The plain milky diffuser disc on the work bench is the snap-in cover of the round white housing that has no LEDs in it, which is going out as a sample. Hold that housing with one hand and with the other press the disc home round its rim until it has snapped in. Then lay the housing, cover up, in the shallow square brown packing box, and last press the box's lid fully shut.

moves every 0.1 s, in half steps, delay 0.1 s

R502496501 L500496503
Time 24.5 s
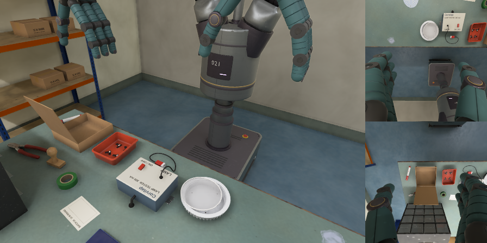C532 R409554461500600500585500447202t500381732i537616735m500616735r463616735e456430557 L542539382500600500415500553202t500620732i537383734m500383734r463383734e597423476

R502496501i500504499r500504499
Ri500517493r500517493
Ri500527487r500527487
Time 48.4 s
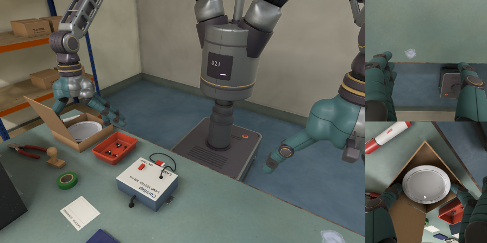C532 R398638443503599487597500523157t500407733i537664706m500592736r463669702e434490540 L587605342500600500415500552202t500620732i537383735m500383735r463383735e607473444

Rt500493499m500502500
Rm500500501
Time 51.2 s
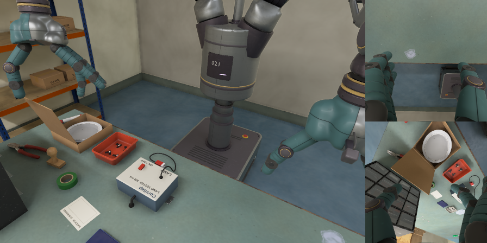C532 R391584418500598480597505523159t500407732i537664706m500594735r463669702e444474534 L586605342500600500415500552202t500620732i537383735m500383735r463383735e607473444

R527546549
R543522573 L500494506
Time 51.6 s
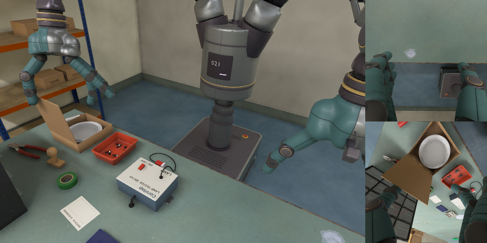C532 R397593427496597478597509522159t500407732i537664706m500594735r463669702e441467541 L587605342500600500415500552202t500620732i537383735m500383735r463383735e607473444

R549506584504500495500 L500498503
R549510581506498492500
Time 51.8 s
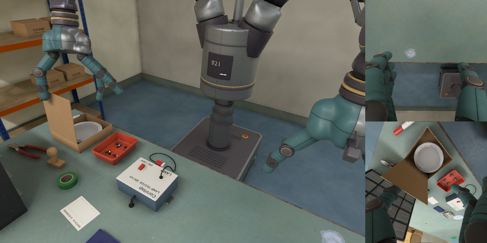C532 R403593436496597477597509522159t500407732i537664706m500594735r463669702e440458548 L587605342500600500415500552202t500620732i537383735m500383735r463383735e607473444

R546520581509498492500
R545530580511500491500
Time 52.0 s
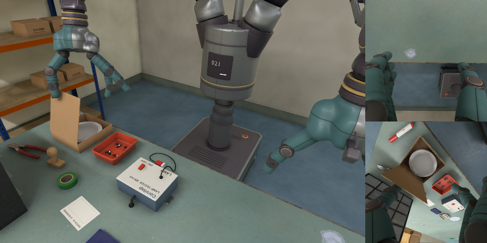C532 R408594444497598478597508522159t500407732i537664706m500594735r463669702e441452553 L587605342500600500415500552202t500620732i537383735m500383735r463383735e607473444

R544544574513500490500
R540552568512500492500
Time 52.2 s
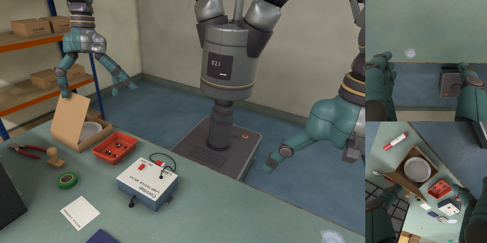C532 R413598452499598481597505522159t500407732i537664706m500594735r463669702e441449556 L587605342500600500415500552202t500620732i537383735m500383735r463383735e607473444

R538562561509498492500
R533570554
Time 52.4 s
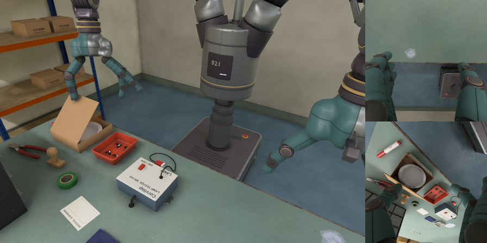C532 R417604459501599485598502522159t500407732i537664706m500594735r463669702e440449557 L587605342500600500415500552202t500620732i537383735m500383735r463383735e607473444

R526574543
R520574535
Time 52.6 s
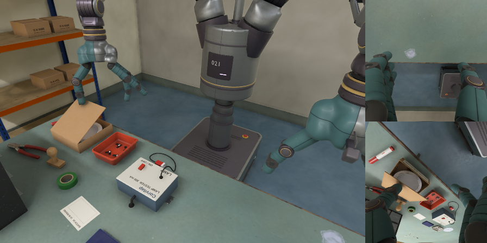C532 R420612464503599486597501523159t500407732i537664706m500594735r463669702e439450557 L587605342500600500415500552202t500620732i537383735m500383735r463383735e607473444

R512562523
R508548515
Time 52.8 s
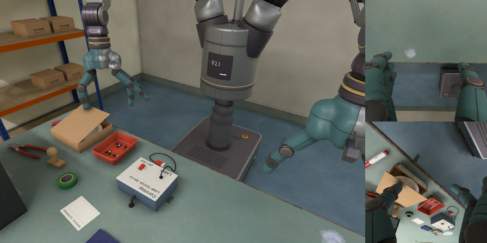C532 R422620467503599486597500523159t500407732i537664706m500594735r463669702e438453556 L587605342500600500415500552202t500620732i537383735m500383735r463383735e607473444

R504528508
R502516507
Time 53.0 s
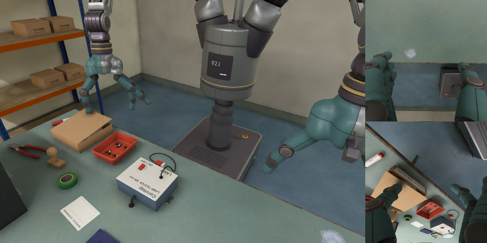C532 R422625468503599486597500523159t500407732i537664706m500594735r463669702e437456555 L587605342500600500415500552202t500620732i537383735m500383735r463383735e607473444

R500506503
R500504503
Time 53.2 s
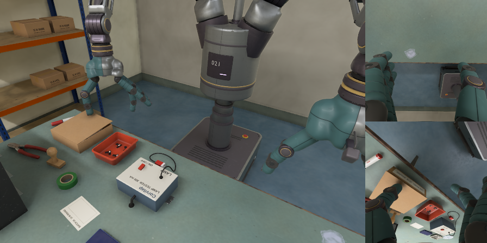C532 R422626468503599486597500523159t500407732i537664706m500594735r463669702e437457554 L587605342500600500415500552202t500620732i537383735m500383735r463383735e607473444

R500504503
R500504503
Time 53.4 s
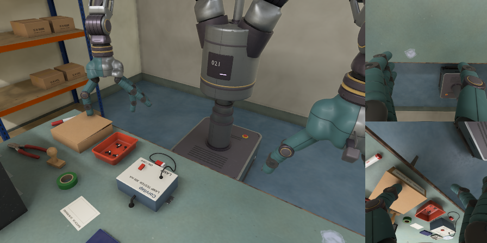C532 R422627468503599486597500523159t500407732i537664706m500594735r463669702e437458554 L587605342500600500415500552202t500620732i537383735m500383735r463383735e607473444

R502504504
R502504504
